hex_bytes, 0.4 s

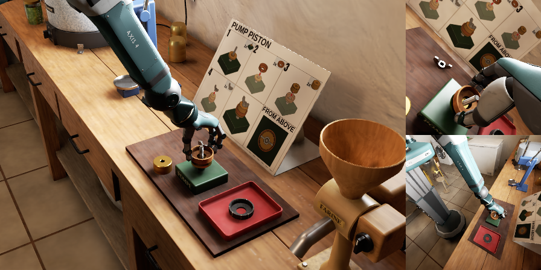R 1 705 942, -1 100 0, 81 1 59, 51, tips 16 10 125, 21 76 126, 4 77 125. Camera 803, 0 57 82, 100 0 0

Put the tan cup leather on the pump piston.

8038038628008008009EC800800800800800800800800800
